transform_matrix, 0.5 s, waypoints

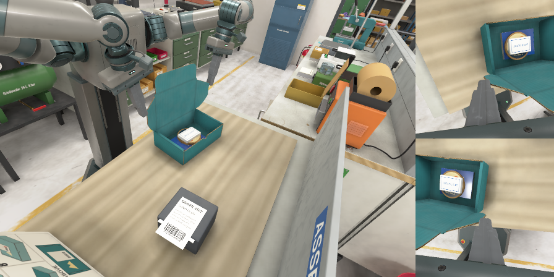R 471 -194 198, 1 26 -97, -4 -97 -26, 0. L 485 146 197, -1 -25 -97, -4 -97 25, 0. Base. Camera 930 -551 584, -39 66 -64, 80 59 12
right matrix: 0.999 -0.042 0.008 0.471 -0.043 -0.966 0.256 -0.194 -0.003 -0.256 -0.967 0.198; gripper: 0.000
left matrix: 0.999 -0.041 -0.012 0.485 -0.043 -0.967 -0.249 0.146 -0.001 0.250 -0.968 0.197; gripper: 0.000
base: 0.000 0.000 0.000

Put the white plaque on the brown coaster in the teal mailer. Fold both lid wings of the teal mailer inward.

right matrix: 0.999 -0.041 0.010 0.508 -0.042 -0.963 0.265 -0.139 -0.001 -0.265 -0.964 0.196
left matrix: 0.999 -0.043 -0.011 0.518 -0.045 -0.965 -0.258 0.088 0.001 0.258 -0.966 0.195
